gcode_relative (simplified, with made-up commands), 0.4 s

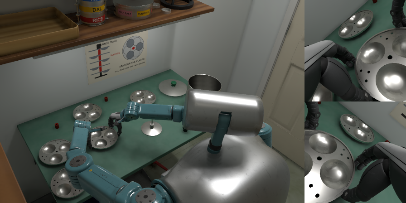R 699 -19 23, 1 15 -99, 100 -4 0, 58, tips 12 12 124, 20 85 125, 4 85 125. L 711 131 23, -3 -15 -99, -99 13 1, 72, tips 13 -3 125, 20 -90 125, 4 -89 125. Base. Camera -206 500 1042, 60 -51 -62, -61 -79 6

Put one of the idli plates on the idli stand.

T1 G91 G1 X-33.9 Y-23.2 Z36.4 A0.0 B0.0 C0.0 S64.8
T1 M100 (thumb) 0.6 -5.1 -0.1
T1 M100 (index) -0.4 2.7 0.0
T1 M100 (middle) 0.0 2.7 -0.1
T2 G91 G1 X-34.1 Y-23.1 Z37.0 A0.0 B0.0 C0.0 S36.0
T2 M100 (thumb) -0.1 -20.4 -1.6
T2 M100 (index) -0.8 13.1 -0.6
T2 M100 (middle) 0.0 6.8 -1.2
